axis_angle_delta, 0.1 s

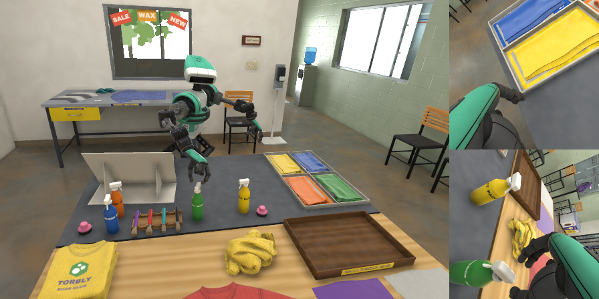R 374 -843 205, 3 -45 -89, 100 7 0, 37, tips 15 21 124, 24 73 125, 6 73 125, -10 40 66, -21 39 60. L 494 -106 141, -24 -26 -93, -83 -45 34, 96, tips 15 12 123, 23 -102 125, 6 -106 125, -10 -40 66, -22 -39 60. Base. Camera 739 -1774 806, -23 88 -41, 96 27 4

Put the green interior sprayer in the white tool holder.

right position: 0.0 0.0 -0.9; gripper: 3.5; thumb: -0.1 0.0 0.0; index: 0.0 -0.2 0.0; middle: 0.0 -0.1 0.0; ring: 0.0 -0.1 0.0; little: 0.0 0.0 0.0
left position: 0.0 0.0 0.0; thumb: 0.0 0.1 0.0; index: 0.0 -0.4 -0.2; middle: 0.0 0.0 0.0; ring: 0.0 0.0 0.0; little: 0.0 0.0 0.0
base: 0.0 0.0 0.0
